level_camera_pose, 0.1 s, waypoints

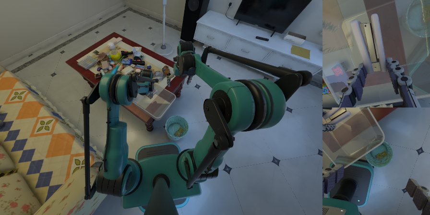R 114 610 497, 0 100 0, 99 0 14, 116. L -107 819 553, -6 100 5, 76 8 -65, 40. Camera 988, 0 88 47, 100 0 0
R529652374500600500599500514116 L473705388494600505576508435040

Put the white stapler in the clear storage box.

R528653374500600500599500514116 L482730384494600505581507442030
